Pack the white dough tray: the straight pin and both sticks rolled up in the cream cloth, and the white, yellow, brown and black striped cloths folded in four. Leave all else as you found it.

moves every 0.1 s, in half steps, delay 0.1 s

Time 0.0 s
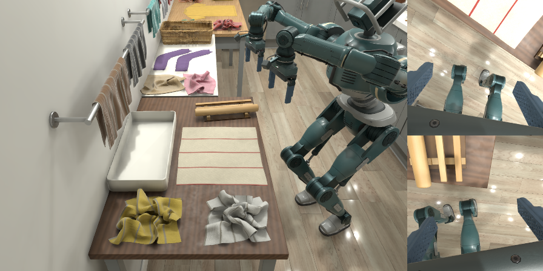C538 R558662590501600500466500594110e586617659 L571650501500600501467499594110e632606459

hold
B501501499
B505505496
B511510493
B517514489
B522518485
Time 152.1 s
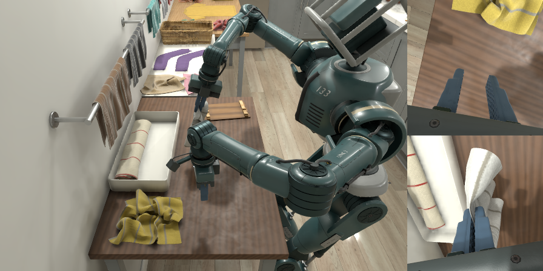C538 R491657487470595500595530500003e545595554 L500676402500600500486500599032e551612347

R447498559502500516500
R446498557502500516500e517508527
R444498557500500516500e517508525
R444496555500500516500
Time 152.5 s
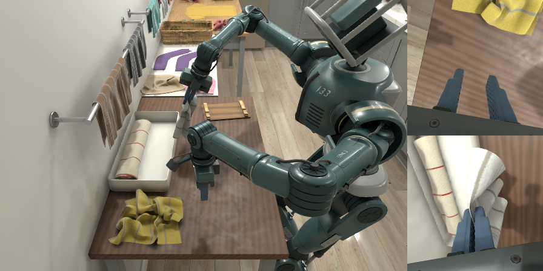C538 R480657500459591500591541501003e548597561 L500676402500600500486500599032e551612347

R444498555500500516500
R447500551500500515500
R457500542499500513500
R472498528500500508500
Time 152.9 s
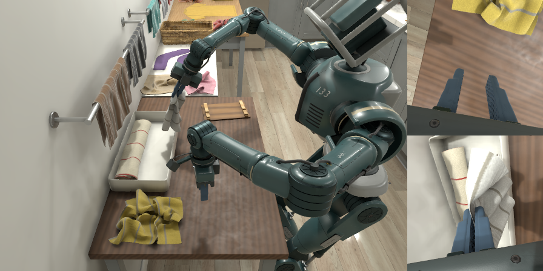C538 R468657511449586500586551501003e550601564 L500676402500600500486500599032e551612347

R487498514
hold
R500500498
R500500498500500502500
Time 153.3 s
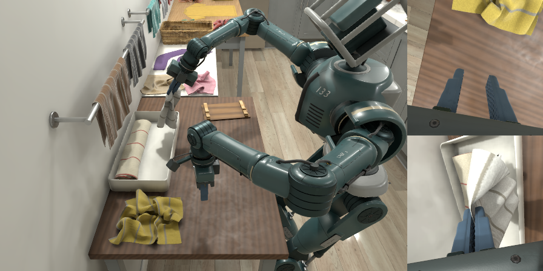C538 R465656514447585500585553501003e550601565 L500676402500600500485500599032e551612347

hold
hold
hold
hold
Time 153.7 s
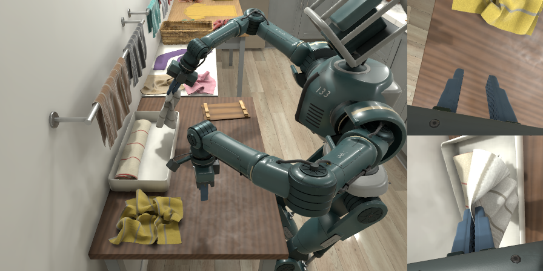C538 R465657514447585500585553501003e550601565 L500676402500600500486500599032e551612347

hold
hold
hold
hold
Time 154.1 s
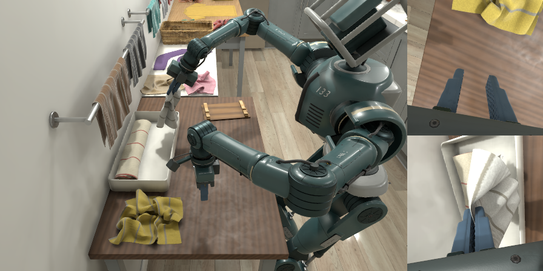C538 R465656514447585500585553501003e550601565 L500676402500600500486500599032e551612347

hold
hold
hold
hold
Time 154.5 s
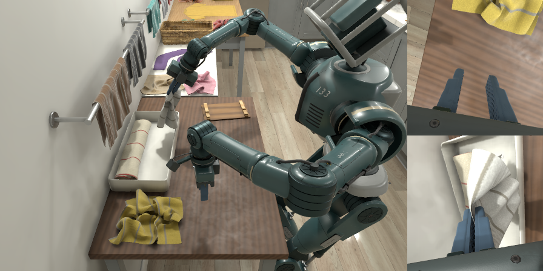C538 R465656514447585500585553501003e550601565 L500676402500600500486500599032e551612347

hold
hold
hold
hold
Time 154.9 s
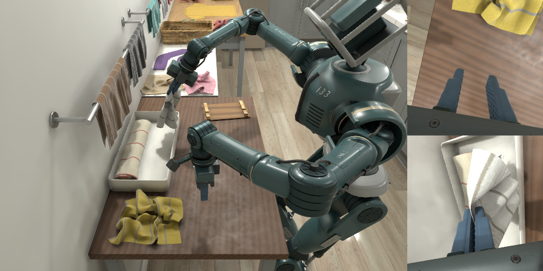C538 R465656514447585500585553501003e550601565 L500676402500600500486500599032e551612347

hold
hold
hold
R486502501500500506500
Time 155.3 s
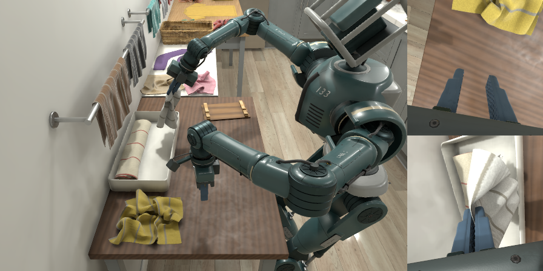C538 R465656514446584500584554501003e550601565 L500676402500600500486500599032e551612347

R468502502500500515500
R449504503499500521500
R439504503501500527500
R435508504501500529500
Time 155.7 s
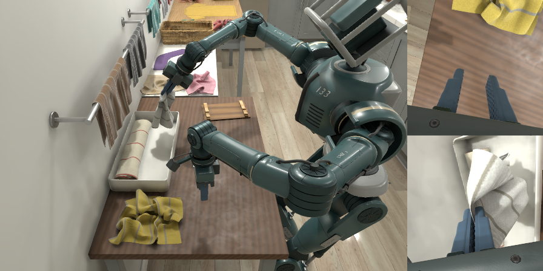C538 R456657514436577500577564501003e548604564 L500676402500600500486500599032e551612347

R435508502501500529500e482514484
R436510502500500525500
R439510503500500523500
R439514503499500521500
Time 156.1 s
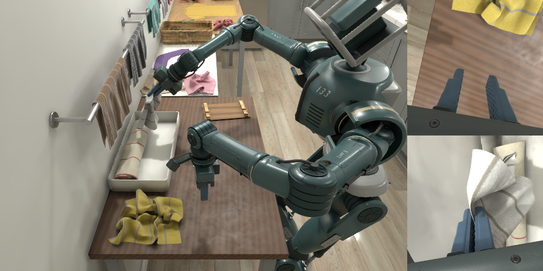C538 R442660515423564500564577501003e543608560 L500676402500600500485500599032e551612347

R441516503499500519500
R455514501500500515500
R471508501501500510500
R488502501
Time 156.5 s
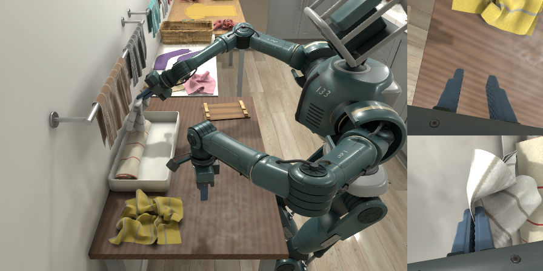C538 R432663515416555499555584500003e539614556 L500676402500600500486500599032e551612347

hold
R500500500
hold
hold
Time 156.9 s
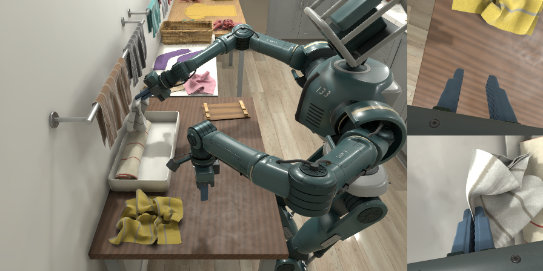C538 R432663515416555499555584500003e539614556 L500676402500600500486500599032e551612347

hold
hold
hold
hold
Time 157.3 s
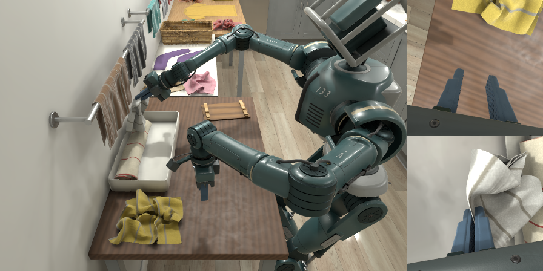C538 R432663515416555499555584500003e539614555 L500676402500600500486500599032e551612347

hold
hold
hold
hold
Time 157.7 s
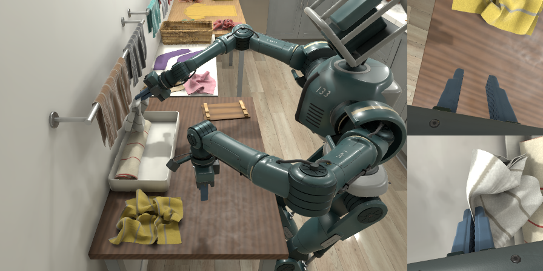C538 R432663515416555499555584500003e539614555 L500676402500600500486500599032e551612347

hold
hold
hold
hold
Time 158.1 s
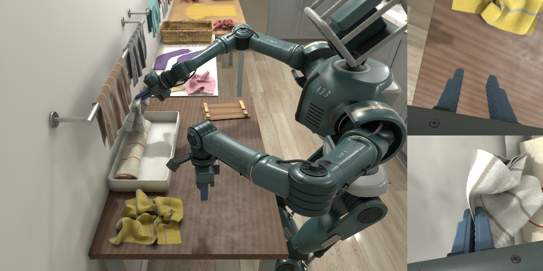C538 R432663515416555499555584500003e539614555 L500676402500600500486500599032e551612347

hold
hold
hold
hold
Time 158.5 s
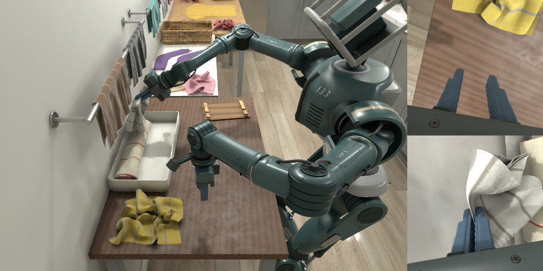C538 R432663515416555499555584500003e539614555 L500676402500600500486500599032e551612347

hold
hold
R506510499
R512522499500500498500
R523532500500500492500
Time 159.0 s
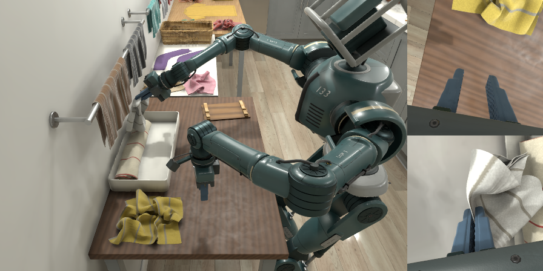C538 R433664515417555499555583500003e539615556 L500676402500600500486500599032e551612347

R533534502499500488500
R541532500501500487500e510496514
R545532499500500485500e509492512
R543534499500500485500e506494509
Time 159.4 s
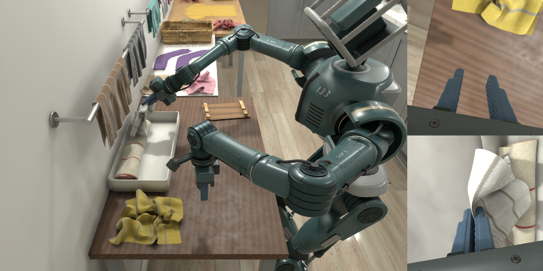C538 R440671515422562500562578501003e541614559 L500676402500600500486500599032e551612347

R537540501500500484500
R533544500500500484500
R531546500500500484500
R529548501500500484500
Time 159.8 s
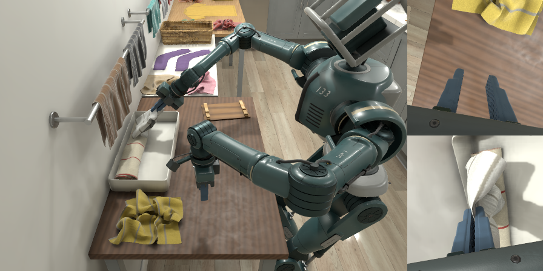C538 R448680515429571500571571501003e542615560 L500676402500600500486500599032e551612347

R527550499500500484500
R525550500499500482500
R523550500499500480500
R521552501501500479500
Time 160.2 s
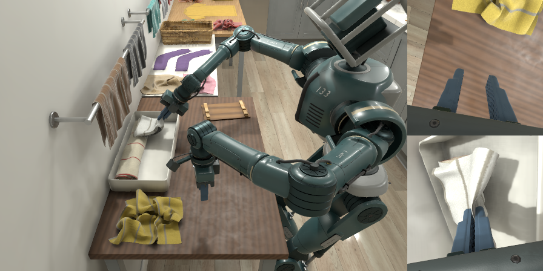C538 R454690515439579499579561500003e541618560 L500676402500600500486500599032e551612347

R518550499501500479500
R514540499500500484500
R508526500499500488500
hold
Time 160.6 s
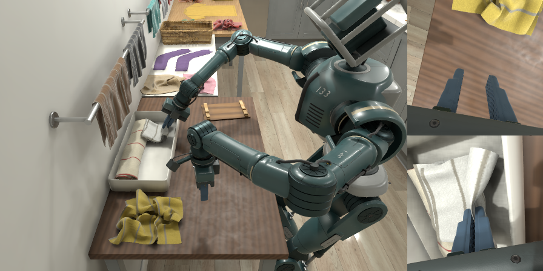C538 R457700515450587500587550500003e539621557 L500676402500600500486500599032e551612347

R500504500
hold
hold
R502494500501500506500
R504490501501500514500
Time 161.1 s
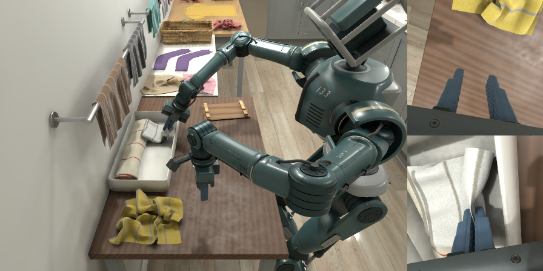C538 R457701515451587500587549500003e539621557 L500676402500600500486500599032e551612347

R506486500501500520500e513488517
R508484500500500523500
R510482499498500525500
R510482499499500527500
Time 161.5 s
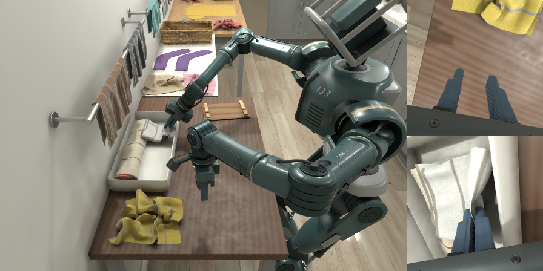C538 R459698515439579500579561501003e543620562 L500676402500600500486500599032e551612347

R508486500499500521500
R504490499501500514500
hold
hold
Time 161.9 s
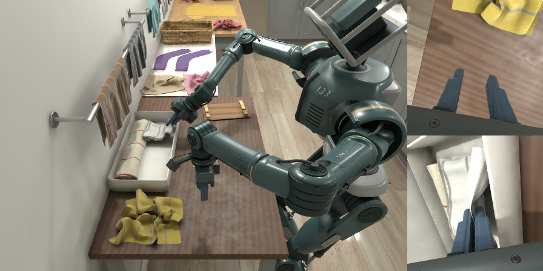C538 R460695515428570500570572501003e545622565 L500676402500600500486500599032e551612347

hold
hold
R496496501498500500513
R492492500498500500525
R490490501
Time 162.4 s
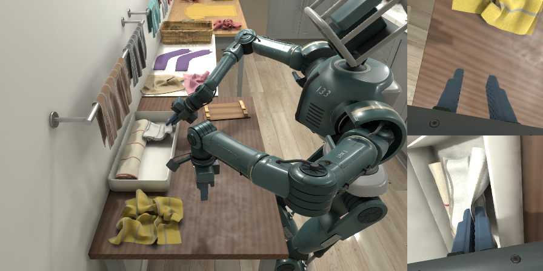C538 R460695515428570499570572500010e545622565 L500676402500600500486500599032e551612347

R491490498
R496492499
R500494500
R509490502
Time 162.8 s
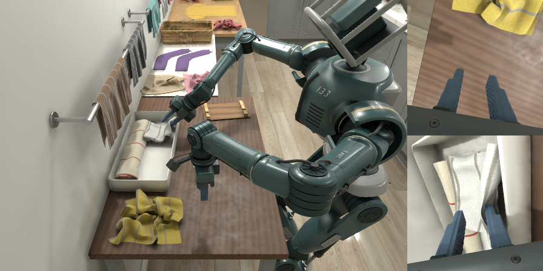C538 R458693515428570499570572500028e545621565 L500676402500600500486500599032e551612347

R516480500
R525470500e514480513
R529462499e516472513
R532462498501500496500e518470514
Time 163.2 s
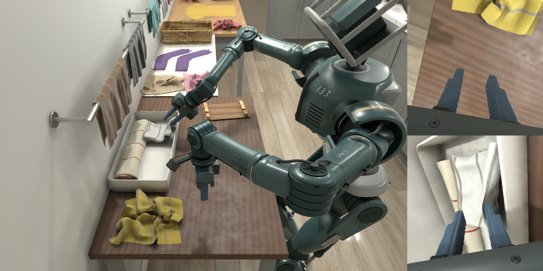C538 R462688515428570499570572500028e548617568 L500676402500600500486500599032e551612347

R536464495500500492500
R537466491501500487500
R535466485501500487504
R534468479501500487500
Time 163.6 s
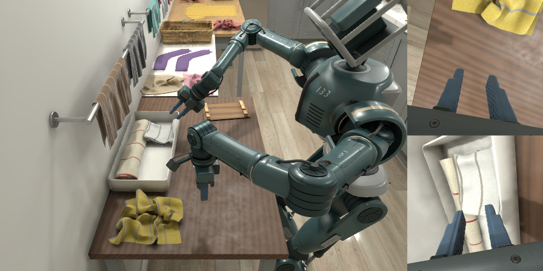C538 R470680514433574500574567501029e551611570 L500676402500600500486500599032e551612347

R535470475499500488500
R534474471499500488500
R531478469501500487500
R525482475500500492500
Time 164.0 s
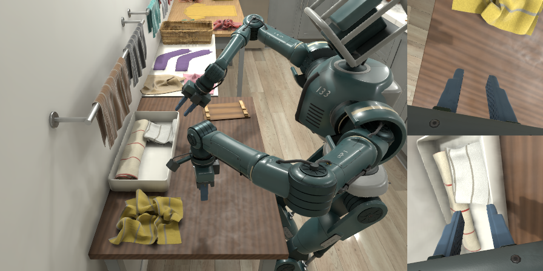C538 R477674508440580500580560500032e551607568 L500676402500600500486500599032e551612347

R516488483500500494500
R509496494
hold
hold
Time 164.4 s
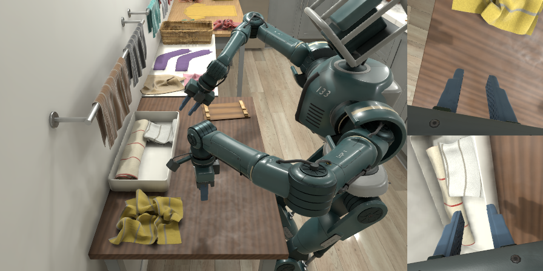C538 R481672505443582500582557501032e550606567 L500676402500600500486500599032e551612347

hold
hold
L492504510500502500468
L484508525
L476516537502504500500
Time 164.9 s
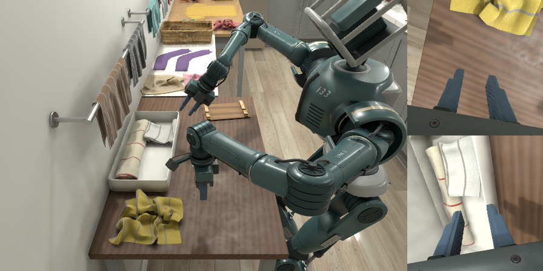C538 R481672505443582500582557501032e550606567 L498677406500600500487500599017e549613349

L470522543502506500500
L468526545502506501500
L468528545502506501500
L469532541504506501500
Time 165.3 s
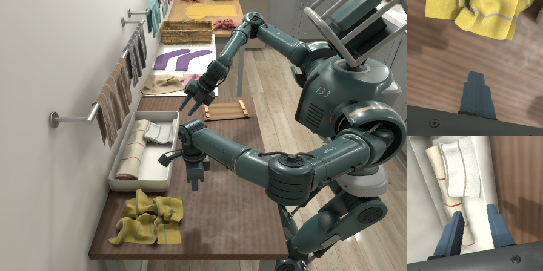C538 R481672505443582500582557501032e550606567 L492682414500600502491498600000e542615358

L469536539504506501500
L468538535502506501500
L470540535502506501500
L470544530502506501500
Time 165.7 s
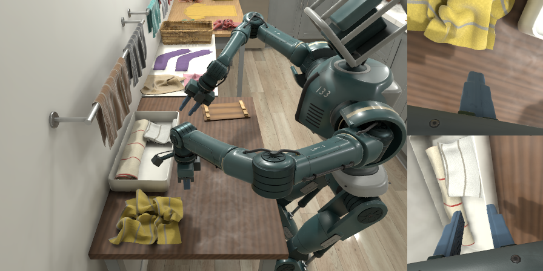C538 R481672505443582500582557501032e550606567 L485690422500600504495496600000e536620366

L471548526502506501500
L474550521502506500500
L478550518502504500500
L485540512502502501500
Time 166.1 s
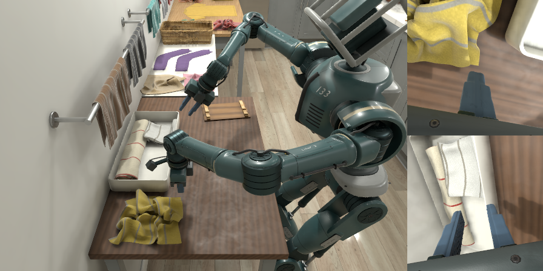C538 R481672505443582500582557501032e550606567 L479702427501600506499494600000e533627374

L489528507
L495514503
hold
hold
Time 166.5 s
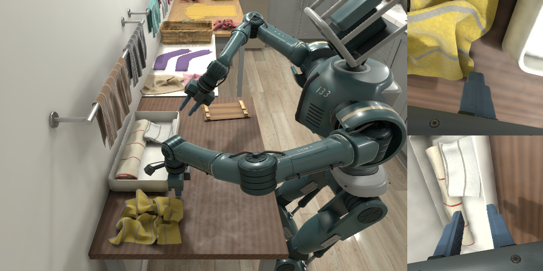C538 R481672505443582500582557501032e550606567 L478705428500600507499493600000e532630375

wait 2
L498508499
L495516497
L497522495500502500500
L496520493
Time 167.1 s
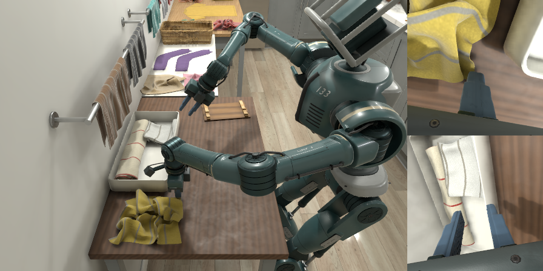C538 R481672505443582500582557501032e550606567 L478707428500600507499493600000e532631376

L499512494
hold
hold
L508506506e497494505
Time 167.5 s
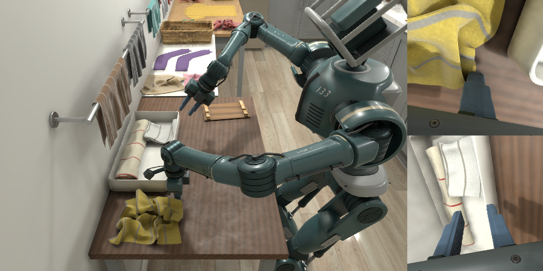C538 R481672505443582500582557501032e550606567 L477708427499600507500493600000e532632376

L516506515500504498500
L527506524500506498500
L533506531498508500500
L535506534498508500500
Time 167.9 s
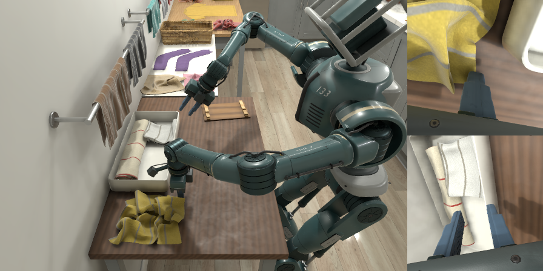C538 R481672505443582500582557501032e550606567 L482708431499600506504494600000e532630376

L537506534500508500500
L537506534500508498500
L539506531500510498500
L539506533500510500500
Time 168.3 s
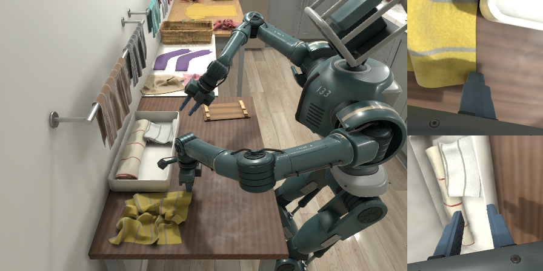C538 R481672505443582500582557501032e550606567 L489708438500600505510495599000e532629377

L539506531498512500500
L541506531498512499500
L540506529500512498500
L542506529500512500500
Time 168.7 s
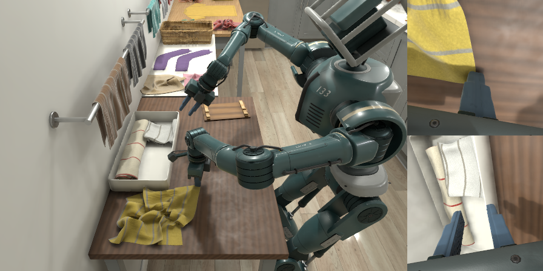C538 R481672505443582500582557501032e550606567 L497708444500600504518496598000e531628379

L540506527500512500500
L532506521500510498500
L522506515500508498500
L514506507
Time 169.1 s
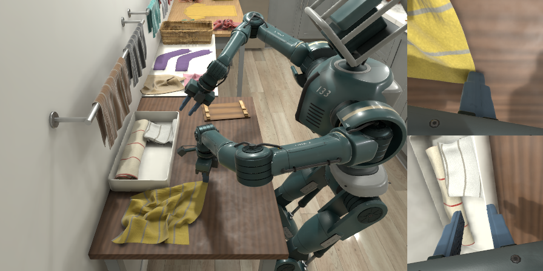C538 R481672505443582500582557501032e550606567 L503708448499600504525497597000e530628381

hold
hold
hold
hold
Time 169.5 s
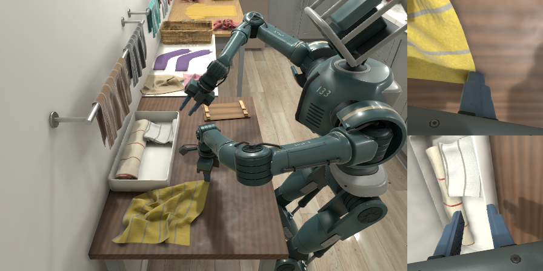C538 R481672505443582500582557501032e550606567 L503708448499600504526497597000e530628381

R503502495499500496500 L504488499498496499500
R508504490498500492500 L503470495496490499500
R515506484499500488500 L499448490496482499500
R523510478500502484500 L500440477496476499510
R528514470499504482500 L499444465498470500509
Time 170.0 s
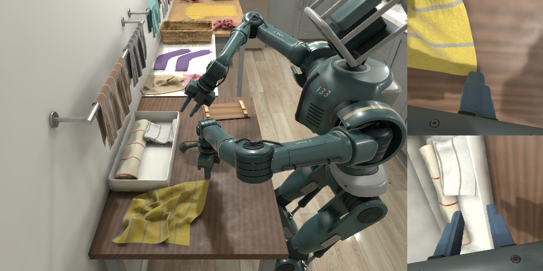C538 R483673503448586499586552500032e548605565 L504701447500600501516499599000e531622379

R530516465497506480500 L498454453500468500514e518466456
R533516461497506480500e480492470 L497460441500468500500
R535516458497506480504 L498466435500468500511
R534516456497506480500 L497472433500466500500
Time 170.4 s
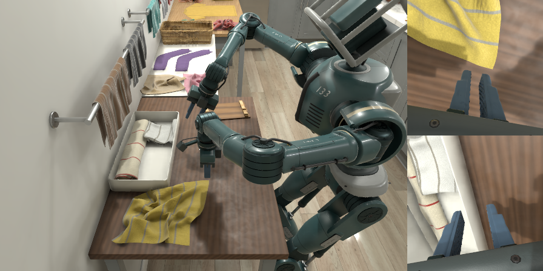C538 R490676495461592500592539496032e544604559 L503691436500600500493500600018e536617368

R534518456497506480500 L496480435500466498504
R530520457499506482500 L496488441500468498500
R529522458500506484500 L495494446500468500503
R527522458498506484500 L493496446500468500500
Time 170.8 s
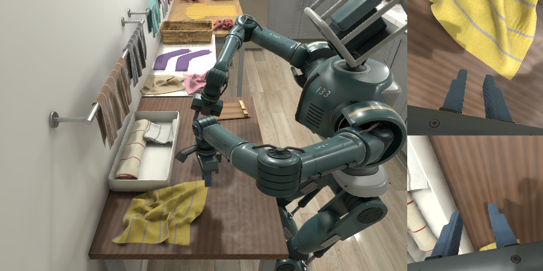C538 R497680486475597500596525491036e539605551 L503687423500600500469500595026e541615359

R527524458498506484500 L491496447500466500504
R524524457498504484500 L489496449498466500500
R524526457499504486500 L488498452498468500504e517494479
R522526457499506486500 L486498454500468500500e516494482
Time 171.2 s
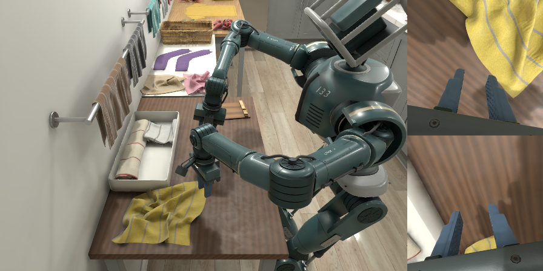C538 R502685476486599500598514487036e534608543 L501686411500600500446500584034e546615353

R522526457499506486500 L487498456500470500500
R516520465499504488500 L491500465500476500500
R511514479500502492500 L494500477500484500500
R504506491 L497500488500492500500
